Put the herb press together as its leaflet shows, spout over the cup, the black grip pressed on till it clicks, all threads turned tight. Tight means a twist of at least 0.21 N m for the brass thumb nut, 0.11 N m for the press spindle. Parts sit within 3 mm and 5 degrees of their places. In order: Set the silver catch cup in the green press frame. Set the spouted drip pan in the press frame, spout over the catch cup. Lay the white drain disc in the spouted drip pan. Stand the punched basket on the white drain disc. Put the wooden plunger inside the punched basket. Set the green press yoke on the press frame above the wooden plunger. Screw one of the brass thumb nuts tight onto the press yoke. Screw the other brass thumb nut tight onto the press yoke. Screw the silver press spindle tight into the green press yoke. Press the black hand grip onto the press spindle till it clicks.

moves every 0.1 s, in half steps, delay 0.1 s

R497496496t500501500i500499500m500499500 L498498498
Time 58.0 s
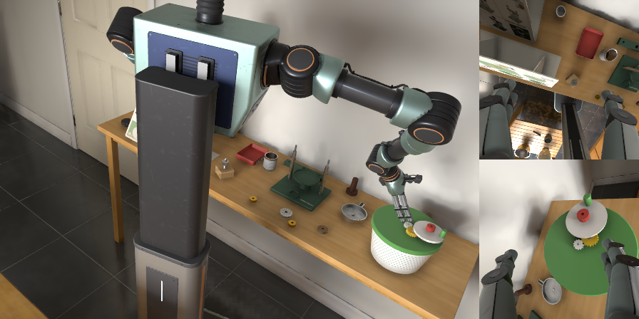C534 R663708526565574519478542412126t500425646i512574647m488574647e624603465 L502681653500600500593500464126t500575645i512426647m488426647e470650585

R498494498500506500500t500509500i500491500m500491500 L491504496502500500500
R491494504499516504500t500512500i500488500m500488500 L484512489505500497500
R481498508498522509500t500511500i500489500m500489500 L476518482509500496500
R479498508498522509500t500508499i500490499m500490499 L474516481509498496500
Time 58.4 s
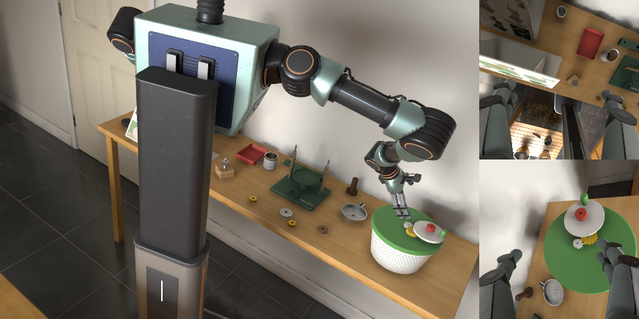C534 R663707527565575515472541413116t500432646i512566647m488566647e620610459 L501683652500600502593500464126t500575645i512426647m488426647e469652583

R482498510497522507500t500507500i500489500m500489500 L474518483509498496500
R482498514498530509500t500506500i500489500m500489500 L467516480511498496500
R473502520497548517500t500506500i500488500m500488500 L450504463519498492500
R462502526498562523500t500507500i500489500m500489500 L432492444525498491500
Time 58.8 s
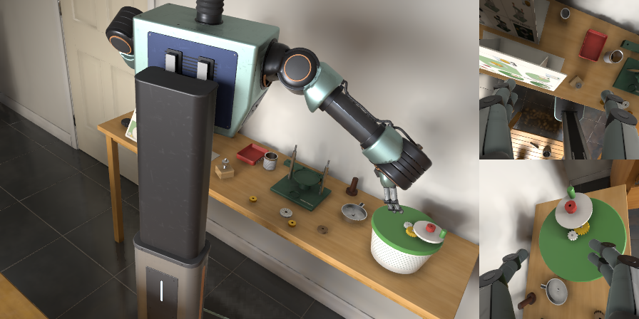C534 R659708529560580499450536421092t500443646i512552647m488552647e612629456 L494687647504599511594500465126t500575645i512426647m488426647e465659575

R453502530502572528500t500507500i500489500m500489500 L421476432529498490500
R451500530506578529500t500508500i500495500m500495500 L416460429530498488500
R451502532510584529500t500509500i500495500m500495500 L421454432530498488500
R451504532514586528500t500509500i500497500m500497500 L429458441529496490500
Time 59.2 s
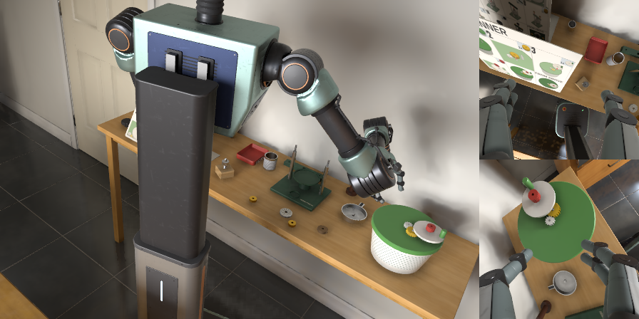C534 R651709534538590477415524453075t500450646i512542647m488542647e603650472 L481682636511595530594500466126t500575645i512426647m488426647e452671556

R451504532519586525500t500499500i500499500m500499500 L441466451523496493500
R453504530523588522500t500510499i500489499m500489499 L455472460517498495500
R452504526526586519500t500503500i500499500m500499500 L473482477509500496500
R450504526529586515500 L488492490
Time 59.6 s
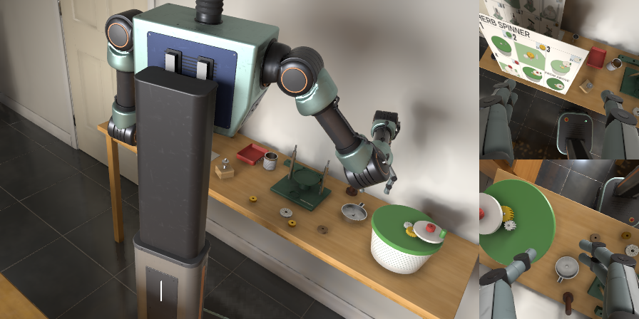C534 R638711542500598478403506524061t500458646i512536647m488536647e603653483 L468674625515587547595500468126t500575645i512426647m488426647e432674544

R450506526533586510500t500501500
R448506527534590506500
R446506525535588499500t500501500
R444506525534586495500
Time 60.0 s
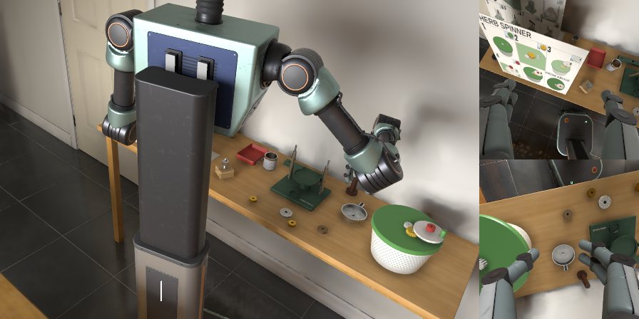C534 R628713549489599505437489577060t500461646i512538647m488538647e607647473 L467674625516587547595500468126t500575645i512426647m488426647e428673544

R444504524531582490500
R442506526528582486500
R446506527526576485500
R452504526521572482500
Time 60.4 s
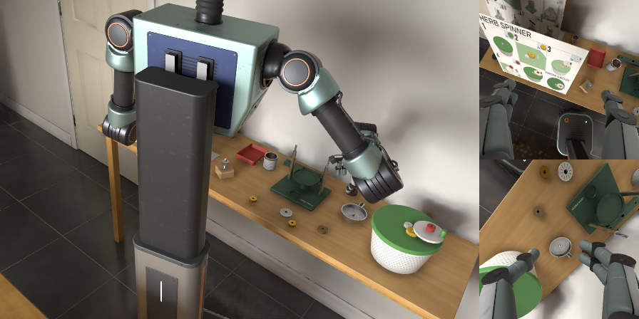C534 R617714555508596528488473596060t500461646i512538647m488538647e602645462 L467673624516587547595500468126t500575645i512426647m488426647e428673544

R458502523515564481500
R462502522513558481500
R465502519511554482500
R476502511505538487500
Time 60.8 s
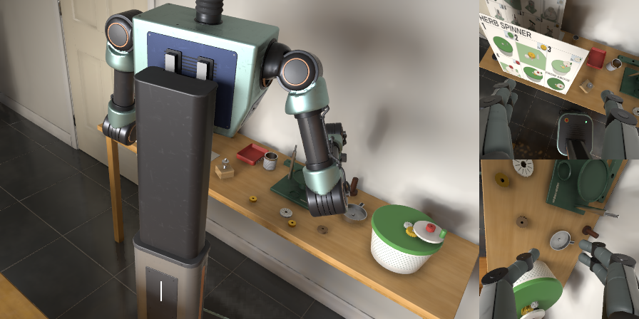C534 R609715560533590529527462589060t500461646i512538647m488538647e576664464 L467674625516587547595500468126t500575645i512426647m488426647e428673544

R489498504
hold
R501500496500500500500
hold
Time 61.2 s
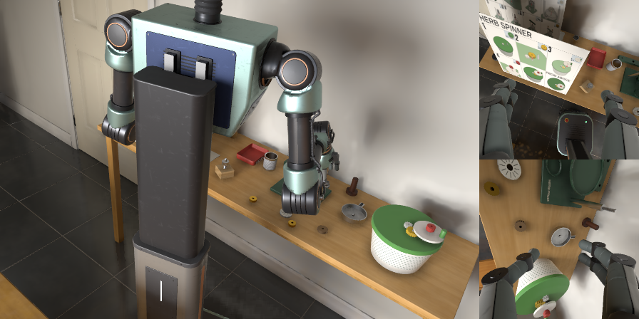C534 R606715561540588526535459584060t500461646i512538647m488538647e562670470 L467674625516587547595500468126t500575645i512426647m488426647e428673544

hold
hold
hold
R498496498 L495498497
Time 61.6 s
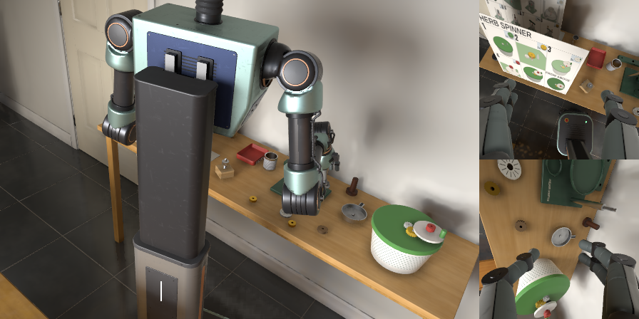C534 R607716561540588526535459584060t500461646i512538647m488538647e562670470 L467674625516587547595500468126t500575645i512426647m488426647e428673544

hold
hold
hold
hold
B503502502
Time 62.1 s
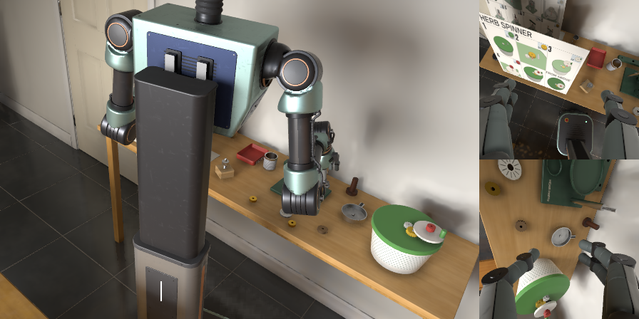C534 R606715561540588526535459584060t500461646i512538647m488538647e561670470 L467673624516587547595500468126t500575645i512426647m488426647e427673544

B511508507
B521516514
B531524521
B539531526
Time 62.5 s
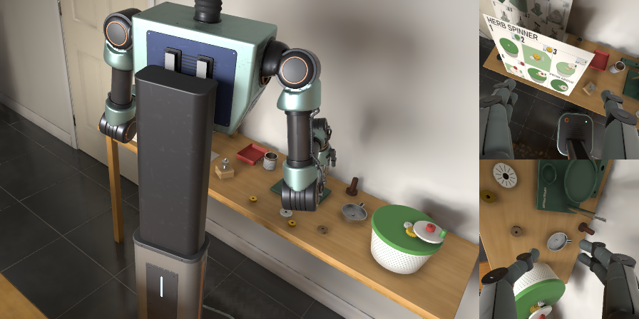C534 R603715569539588527533459585060t500461646i512538647m488538647e561670476 L462673629514586548596501471126t500575645i512426647m488426647e425673548

B545535530
B550539533
B552541535
B552541535
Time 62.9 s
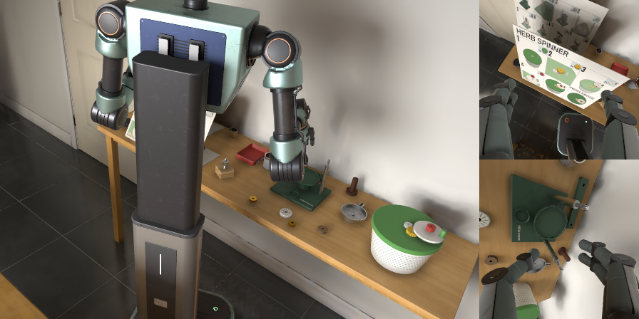C534 R588715605537588530525459588060t500461646i512538647m488538647e555670505 L442674652510587549598500480126t500575645i512426647m488426647e413673564

B549539534
B545536532
B540532528
B534526523
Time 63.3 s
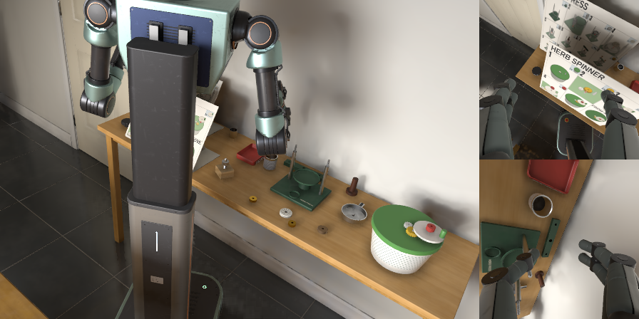C534 R568715640534588533516460590060t500461646i512538647m488538647e546670537 L418674672505587549599500489126t500575645i512426647m488426647e399673582

B525519517
B515511510
hold
hold
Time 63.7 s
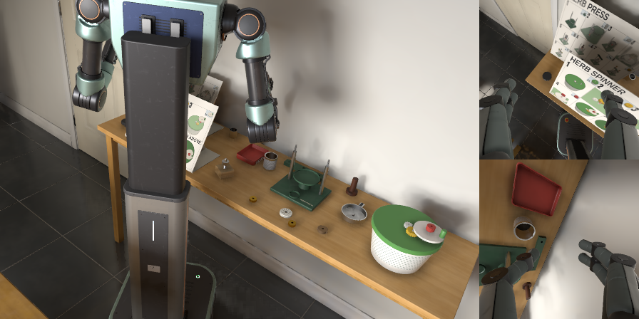C534 R558715655533588535512460591060t500461646i512538647m488538647e539670554 L407674680503587549600500494126t500575645i512426647m488426647e390673591

hold
hold
hold
hold
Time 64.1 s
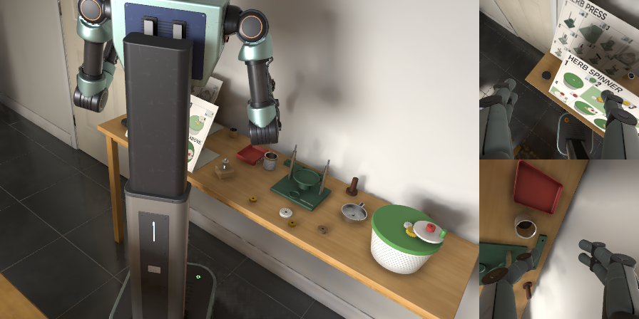C534 R560715653532588535512459590060t500461646i512538647m488538647e539670554 L408673678503587550600500494126t500575645i512426647m488426647e390673591

hold
R499498496
hold
hold
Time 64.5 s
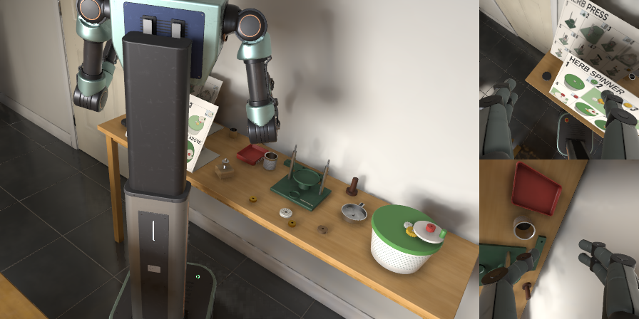C534 R559715655532588535512459591060t500461646i512538647m488538647e539670554 L408674680503587549600500494126t500575645i512426647m488426647e390673591

R498500500500502502500
R482512524502514510500
R465526548504526522500
R450538567514534532500
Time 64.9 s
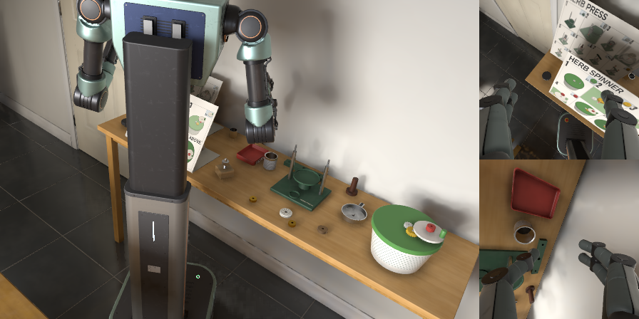C534 R557717657530589534521459589060t500461646i512538647m488538647e537671557 L408673679503587550600500494126t500575645i512426647m488426647e390673591

R444544576526540538500
R440548579527542544500
R440548579522542551500
R441548581515540554500
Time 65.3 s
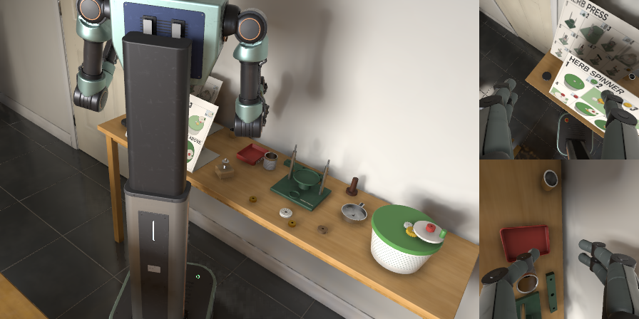C534 R544727674515590541556458571060t500461646i512538647m488538647e528674569 L408674680503587550600500494126t500575645i512426647m488426647e390673591

R443548583507540554500
R443548583500540551500
R444546578495540546500
R449542569500538539500
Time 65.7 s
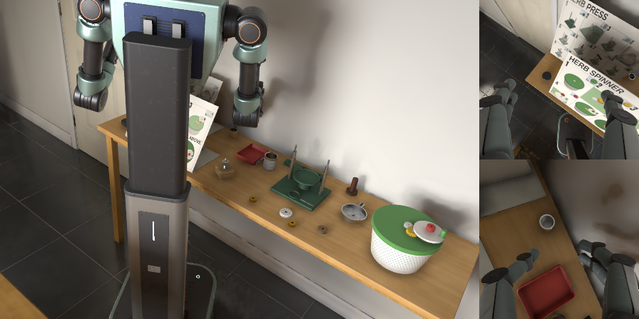C534 R532738691493590543586483548060t500461646i512538647m488538647e526673586 L408674679503587550600500494126t500575645i512426647m488426647e390673591

R458538553506532529500
R473536530507522517500
R485530515505512507500
R495518505503504504500
